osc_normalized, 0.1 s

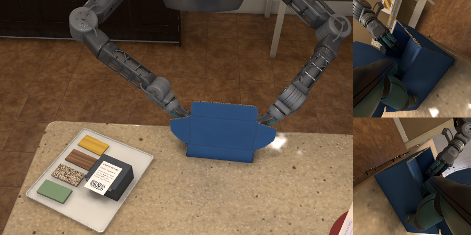R 540 -26 38, 50 4 -87, -8 100 0, 4, tips 16 40 123, 23 60 123, 5 58 124, -10 43 56. L 556 216 38, 51 -2 -86, 6 100 1, 4, tips 14 -43 124, 23 -62 123, 6 -62 124, -10 -43 57. Base. Camera 1453 26 1150, -67 -7 -74, -8 100 -2

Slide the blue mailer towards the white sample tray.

[0.002, 0.001, 0.000, 0.000, 0.000, 0.009, 1.00, 0.000, 0.000, 0.000, 0.000, 0.000, 0.000, 0.000, 0.000, 0.000, 0.000, 0.000, 0.000, -0.007, -0.001, 0.000, 0.000, 0.000, 0.000, 1.00, 0.000, 0.000, 0.000, 0.000, 0.000, 0.000, 0.000, 0.000, 0.000, 0.000, 0.000, 0.000, 0.000, 0.000, 0.000]
